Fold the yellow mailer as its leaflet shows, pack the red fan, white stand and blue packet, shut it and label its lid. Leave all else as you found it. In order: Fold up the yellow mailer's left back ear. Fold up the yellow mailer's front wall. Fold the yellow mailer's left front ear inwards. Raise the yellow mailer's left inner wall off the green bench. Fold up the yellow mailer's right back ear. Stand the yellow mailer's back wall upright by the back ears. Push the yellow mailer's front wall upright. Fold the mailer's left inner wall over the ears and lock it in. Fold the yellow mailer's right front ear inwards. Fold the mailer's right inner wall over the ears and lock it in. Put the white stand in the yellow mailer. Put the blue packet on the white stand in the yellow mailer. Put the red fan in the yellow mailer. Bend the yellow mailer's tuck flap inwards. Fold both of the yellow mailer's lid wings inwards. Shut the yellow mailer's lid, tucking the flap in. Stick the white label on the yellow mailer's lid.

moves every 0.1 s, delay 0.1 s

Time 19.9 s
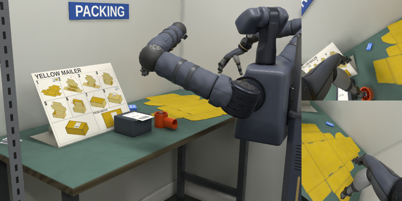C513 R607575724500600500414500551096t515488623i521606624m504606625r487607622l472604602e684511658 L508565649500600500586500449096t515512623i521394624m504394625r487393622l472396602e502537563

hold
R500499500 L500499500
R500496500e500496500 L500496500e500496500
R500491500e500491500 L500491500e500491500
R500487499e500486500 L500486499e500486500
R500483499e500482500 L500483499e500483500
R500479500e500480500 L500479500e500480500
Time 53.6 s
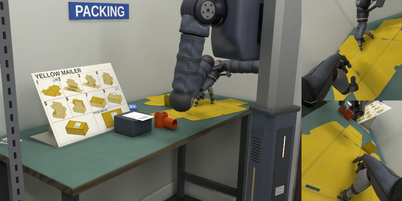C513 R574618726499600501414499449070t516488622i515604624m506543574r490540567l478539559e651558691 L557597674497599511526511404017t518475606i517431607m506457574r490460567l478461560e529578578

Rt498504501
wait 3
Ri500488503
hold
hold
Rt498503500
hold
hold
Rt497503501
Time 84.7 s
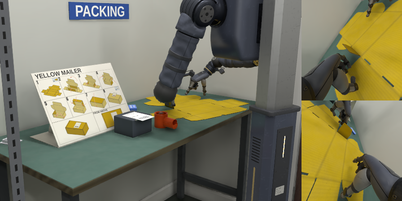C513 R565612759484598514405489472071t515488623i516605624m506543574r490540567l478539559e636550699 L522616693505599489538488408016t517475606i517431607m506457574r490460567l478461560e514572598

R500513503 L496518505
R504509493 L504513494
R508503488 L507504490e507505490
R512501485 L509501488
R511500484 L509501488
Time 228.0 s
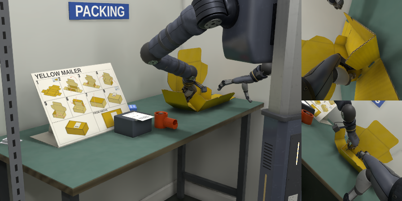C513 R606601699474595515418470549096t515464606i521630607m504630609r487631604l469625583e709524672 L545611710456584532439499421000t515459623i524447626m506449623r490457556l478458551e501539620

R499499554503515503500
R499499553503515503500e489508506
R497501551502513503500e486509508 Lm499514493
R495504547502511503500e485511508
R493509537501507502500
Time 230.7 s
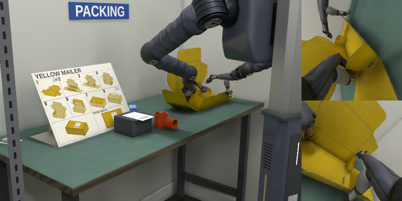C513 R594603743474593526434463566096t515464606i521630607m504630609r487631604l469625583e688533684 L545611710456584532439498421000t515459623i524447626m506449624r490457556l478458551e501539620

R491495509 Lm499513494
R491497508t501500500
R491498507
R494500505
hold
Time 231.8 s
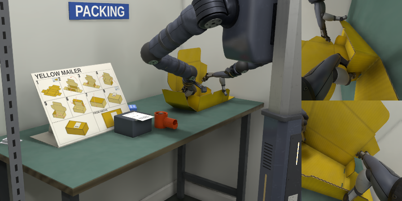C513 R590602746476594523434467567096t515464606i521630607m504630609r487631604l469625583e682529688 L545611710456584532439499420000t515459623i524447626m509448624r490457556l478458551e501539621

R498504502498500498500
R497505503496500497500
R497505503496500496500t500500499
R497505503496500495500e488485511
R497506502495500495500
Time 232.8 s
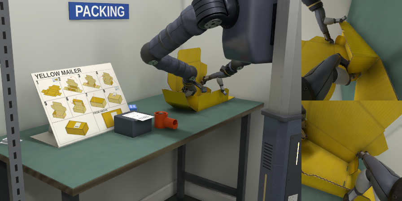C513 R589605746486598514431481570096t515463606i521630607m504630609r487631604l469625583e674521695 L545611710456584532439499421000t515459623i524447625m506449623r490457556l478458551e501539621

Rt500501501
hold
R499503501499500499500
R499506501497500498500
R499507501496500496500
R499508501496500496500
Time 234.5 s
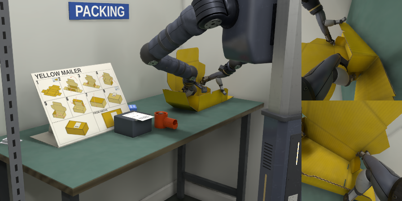C513 R588606747490599510430486570096t515464606i521630607m504636605r487631604l469625583e670518697 L545611709456584532439499421003t514463623i523444625m507445624r490457556l478458551e501540620

Rm499486508 L500495500t500516501i500484500m500484501r500500504l501502505
Rm499485508 L501484499t500522501i500478500m500478501r500501504l500501504
Rm500484509 L501474498t500522501i500479500m499477501l501502504
Rm500483509 L502469498500500499500r500503504l500501504
Rm500483509 L502467495500498496500i501494500r500502504l500500504e487484497
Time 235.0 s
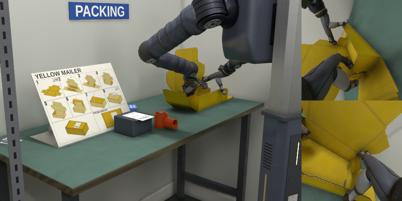C513 R588606747490599511430485570096t515464606i521630607m504634606r487631604l469625583e670518697 L546601708457584533439499421058t515490625i523417626m506416626r490459562l479461557e497535620

Rm500483508 L501465491501496491500r500501504e483486491
Rm500483508 L501466489502494487500e482490486
Rm500483508 L500468488502493485500l501500501
Rt500501500 L498472486502494484500
Rm500483508 L496476483502495483500
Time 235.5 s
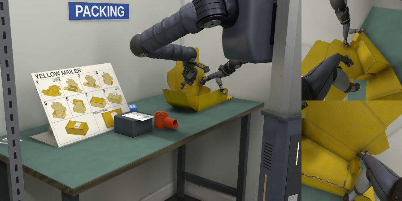C513 R588606747490599511430485570096t516463606i521630607m504632607r487631604l469625583e670518697 L547583701474591532449516415062t515492625i524415626m506414625r490460566l479461560e488530612

Rt499501500 L492481479503495483500
Rm499482508 L487487475503496483500
L483493471504497483500
L481497469505498483500
Rm500483508 L479504468506499484500
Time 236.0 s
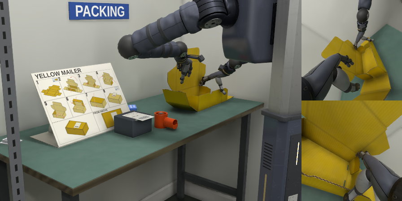C513 R588605747489599511430485570096t515464605i521630607m504630608r487631604l469625583e671518696 L542576688499593537462534414062t515492625i524415626m506414625r490460566l479461560e478531588

L477510469508499485500
Rt500500501 L479516472510499488500
L483520478511500492500
Rt501500501 L486522483511500494500
L489528488512500495500
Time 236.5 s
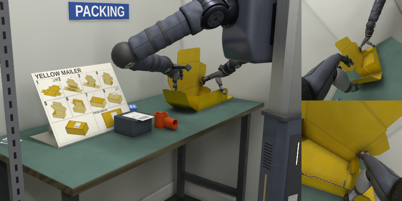C513 R588605747489599511430485570096t514464606i521630607m504630608r487631604l469625583e671518696 L532582673518583553473556422062t515492625i524415626m506414625r490460566l479461560e481539559

Rm500485507 L491536491512500496500
L495539495510500497500
L500534502506499498500
Rm500485508 L503523506503499499500e524523501
L503511505
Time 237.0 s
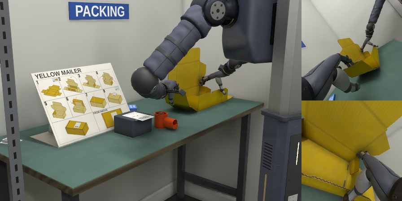C513 R588605747489599511430485570096t515464607i521630607m504630608r487631604l469625583e671518697 L529599671523571567477571433062t515492625i524415626m506414625r490460566l479461560e499558550

hold
Rt500500499m500485507
hold
Li499500500
hold
Rt500501501 L500502504
hold
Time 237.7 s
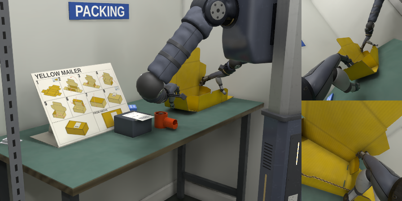C513 R588605747489599511430484570096t515463605i521630607m504630608r487631604l469625583e671518696 L530600671523571567477571433062t515492625i523415626m506414625r490460566l479461560e500559550

Rm500486507
Rt500501501
Li501500500
L500500502
R502511497m500486506 L500490502498498501500
R501511497 L499480500495496502500
R501511498496500497500 L492483489493495502500
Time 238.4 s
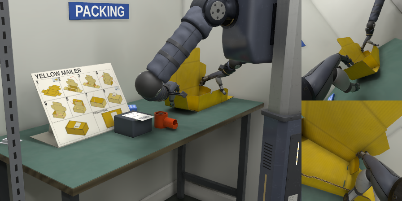C513 R588605747489599511430484570096t515464606i521630607m504629608r487631604l469625583e671518696 L529595672520573565478568430062t515492625i524414625m506414625r490460566l479461560e496556550

Rm500487506 L484495479492495502500
R501511497m500488506 L487515483494497501500
R501511498496500497500 L495530495
R501511498m500489506 L505528509502501499500
R501511498497500498500 L512517518506502499500
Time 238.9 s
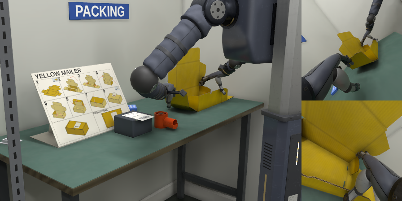C513 R587605748489599512430484570096t515464606i521630607m504629609r487631604l469625583e670518697 L526603667517576562480564426062t515492625i524414625m506414625r490460566l479461560e497555546

R501511498 L514506522508503498500
Rm500489506 L514500521507503498500
Rt499501500m500490506 L511494519507503498500
L509492516506503498500
L505494509
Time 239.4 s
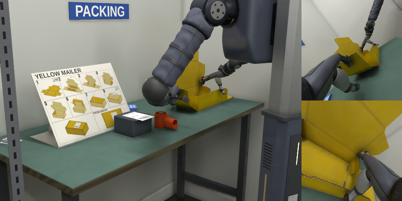C513 R587606748488599512430483570096t515463606i521630607m504631608r487631604l469625583e670519696 L533601676523568570479574436062t515492625i524414625m506414625r490460566l479461560e505564553

Rt500501501 L502498504
Rm500488506 L500500502500500500500
hold
L500500502
Rm501488505 L505496508499500500500
Rt501500500 L511491516497500501500
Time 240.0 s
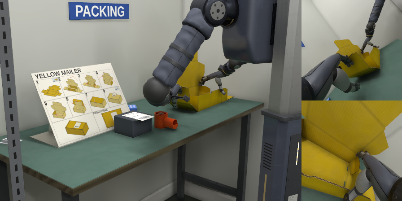C513 R587606748488599512430484570096t515464606i521630607m504631608r487631604l469625583e670519696 L534600678523567570479574436062t515492625i524415626m506414625r490460566l479461560e505564555

L515489521496501501500
Rm500488506 L516489523496502501500
L516491524498505501500
L516493525500507500500
L516497526500507500500
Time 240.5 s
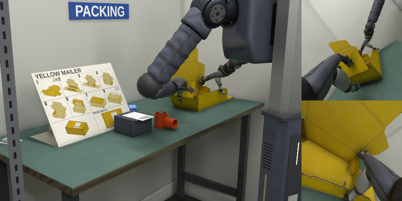C513 R587606748488599512430484570096t515463606i521630607m504631608r487631604l469625583e670519696 L542595689525571566474571434062t515492625i524415625m506414625r490460566l479461560e498561570

L516500526500507500500
L516503526499510500500
Rm500487506 L514505525497512501500
L510505521495512503500i499500500
L506506516494511504500
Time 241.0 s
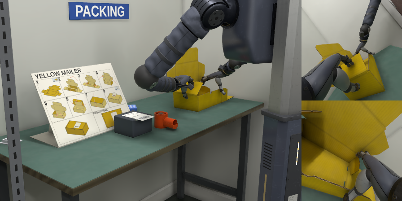C513 R587606748488599512430484570096t515463606i521630607m504630608r487631604l469625583e670519696 L551595701536572559462569438062t515492625i524415625m506414625r490460566l479461560e495553591

Rt500501500 L502504509495507503500
hold
Li501500500
hold
hold
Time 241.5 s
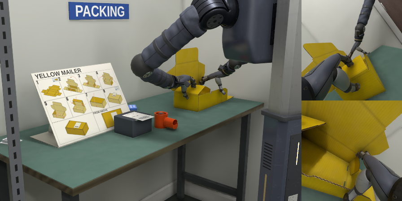C513 R587606748488599512430484570096t515464605i521630607m504630608r487631604l469625583e670519696 L552596704538577552454564438062t515492625i524415625m506414625r490460566l479461560e493549597

Rt500500501m501488506
Rt500499500 L502503503498500501500
L505508507493500505500m500501500
L508512509489501508500
Rm500489507 L507514509487502509500
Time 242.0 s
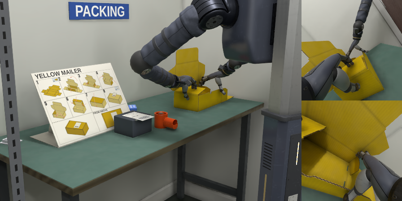C513 R587606748488599512430484570096t515463605i521630607m504630608r487631604l469625583e670519696 L554599706533583545450556433062t515492625i524415625m506414625r490460566l479461560e491542605

Rt499500500 L505513508488502509500
L503511507489503509500
Rt499501500 L502508505492503507500
Rt499501500 L500504503496502503500t501496500i500502500m500502500
Rt500501500 L500502502t500492500i499504500m500504500r500499498l500500498
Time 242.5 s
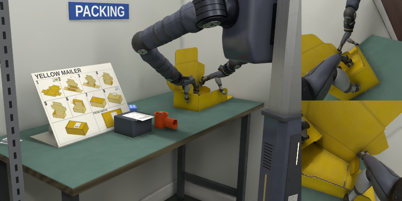C513 R587606748488599512430483570096t514463605i521630607m504631608r487631604l469625583e670519696 L555604707524593529441538428064t515493625i524415625m506415625r490460566l479461560e493527620

Rt501501500
Rm500487506 Lr500500497l500500497
Rt501500500 Lt500493500r500500497
L501502502499500501500t499493500i500502500l500499498
Rt501500500m501487506 L501504501495500504500l500500499
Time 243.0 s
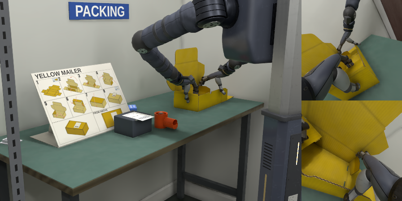C513 R587606748488599512430483570096t514463605i521630607m504631608r487631604l469625583e670519696 L555604707523593529441537428059t515492625i523417626m506417625r490459562l479460556e493527620

Rt501500500 L500506500491500507500r500500501
L500506501489500509500t500493499i501504499m500504499l500500501
L500506501489500509500i501505499m500505499
L500504501490500508500t500495500i500505500m500506500
L498503500492500506500t500495500i500504500m500505500
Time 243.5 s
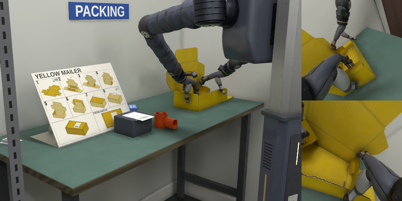C513 R587606748488599512430483570096t515463605i521630607m505631608r487631604l469625583e670519696 L554607706508599510437513423047t515484624i524422625m506422625r490459562l478460557e502509635

Rm500487505 L497502500495500504500t500495500i500504500m500504500
L497502499t500494499i500504500m500504499
Rm499487505 L498502499499500501500i500504500m500504499
L498502499t500494500i500504500m500505500
L497501498500500499500t500496500i500505500m500505500
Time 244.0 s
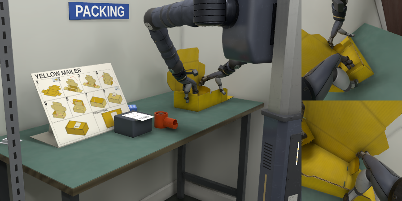C513 R587606748488599512430483570096t515463605i521630607m504629608r487631604l469625583e670519696 L553607705505600507437509423039t515480624i524425625m506425625r490459562l478460557e505505638

Rm500489506 L497501497502500498500t500496500
L497501497503500498500t500496500i499506500m500506499
L496502496503500498500i499506499
L496503496503500497500t500496499i499506499m500506499
Rm500489507 L496503497503500497500t500496499i500506499m500506499
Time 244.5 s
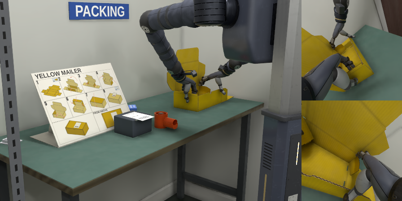C513 R587606748488599512430483570096t515463605i521630607m504629608r487631604l469625583e670519696 L552606704510599513438516424032t515476624i524429625m506429625r490459562l478460557e499509633

Rt499500500 L496503497502500497500m500505499
Rm499489507 L497504498501500498500
hold
L498504499500500499500
hold
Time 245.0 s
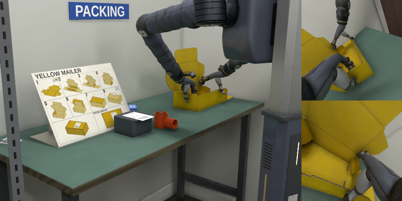C513 R587606748488599512430483570096t515463605i521630607m504631608r487631604l469625583e670519696 L552606704512598515438519424029t515474624i524430625m506430625r490459562l478460557e496512630

hold
Rm499487506 L497512498500500499500
L497519498501500499500t500499500
L497523497t501497500i499502500m500502500
Rt500501501 L497527497497500500500m500501500
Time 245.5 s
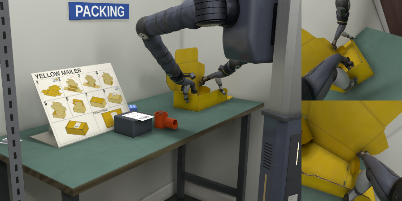C513 R588606747488599512430484570096t515463605i521630607m504631608r487631604l469625583e670519696 L552607704511598517437521425029t515476624i524432625m506432625r490457558l478460557e496515629

Rm500487506 L497529496494500501500
L497530496493499502500t500494499
L498531495491499502500t500491498i500505499m500504499
L498532495490499501500t500489498
L498532494490499501500t500489498i500505499m500504499
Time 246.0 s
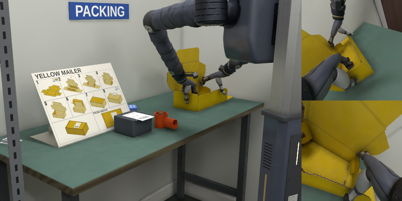C513 R588606747488599511430484570096t515464606i521630607m504631608r487631604l469625583e670519696 L552609705501600509436508423026t516476624i524434625m506434624r491459553l478460557e506506638

L498532494491500501500t500488497i499504499m500503499r499501508l501500499
L498531494492500500500t500487497i499505499m500504499
L497528494493499498500t500486497r500500509
L497523494t501485497i500504499m499504500
L497518493497500495500t501484496i500504499m499503499
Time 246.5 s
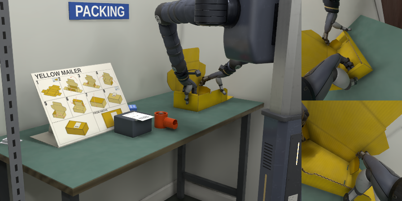C513 R588605747488599512430483570096t515464606i521630607m504629609r487631604l469625583e670519696 L552610705494600500437496423021t516473624i523437624m506437624r490459552l479460556e515500644

Rm500489505 L497512493498500495500t501483496i499504499m500504499l500500499
L497508494499500495500t501481495i499507498m500506498
Rm500491505 L498508494t501480494i499509498m500508498r499500507
Rm500492505 L498509495t502479493i499510497m500509497
Lt502478492i499510497m500510496
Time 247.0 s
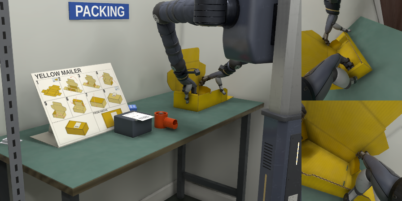C513 R588605748488599512430483570096t515464606i521630607m504628609r487631604l469625583e671519696 L552609704496600500436497423018t515471624i523438625m506438624r490457555l478460555e513499643

Rm500493505 Lt503477492i499511497m499510496
Rm500494505 Lt503475491m499510496r500501504l501499499
R500510498 Lt503474491i499511497m499510496
Rm500494505 Lt503472490i498511496m500510496
Lt503471489i498512496m500511496
